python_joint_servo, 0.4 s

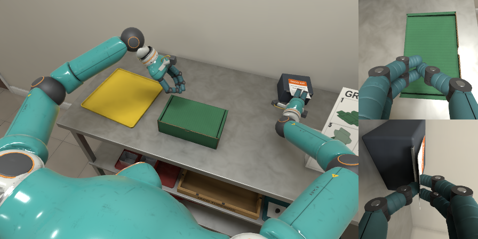R joints 80 54 -100 69 -11 -45 124, 751 -377 944, 95 -23 -20, 21 2 98, 0, tips 0 -6 144, 12 8 146, -12 6 146. L joints 71 48 -41 88 96 -76 45, 535 66 1035, 10 -62 -78, -99 2 -14, 0, tips 0 6 144, 12 -3 146, -12 -3 146. Torso joints 483. Base. Camera -40 -137 1633, 58 21 -79, 34 -94 0
right.servo_j([1.391, 0.949, -1.750, 1.201, -0.184, -0.778, 2.157])
right.gripper.move(0.000)
right.move_thumb(0.000, -0.006, 0.144)
right.move_index(0.012, 0.008, 0.146)
right.move_middle(-0.012, 0.006, 0.146)
left.servo_j([1.246, 0.836, -0.708, 1.543, 1.678, -1.333, 0.789])
left.gripper.move(0.000)
left.move_thumb(0.000, 0.006, 0.144)
left.move_index(0.012, -0.003, 0.146)
left.move_middle(-0.012, -0.003, 0.146)
torso.move(0.483)
base.move(0.000, 0.000, 0.000)

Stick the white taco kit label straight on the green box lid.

right.servo_j([1.468, 1.100, -1.778, 1.498, -0.119, -0.910, 2.094])
right.move_thumb(0.000, 0.005, 0.139)
right.move_index(0.012, -0.001, 0.142)
right.move_middle(-0.012, -0.003, 0.142)
left.servo_j([1.246, 0.837, -0.708, 1.545, 1.677, -1.333, 0.791])
left.move_thumb(0.000, 0.005, 0.144)
left.move_index(0.012, -0.002, 0.145)
left.move_middle(-0.012, -0.002, 0.146)
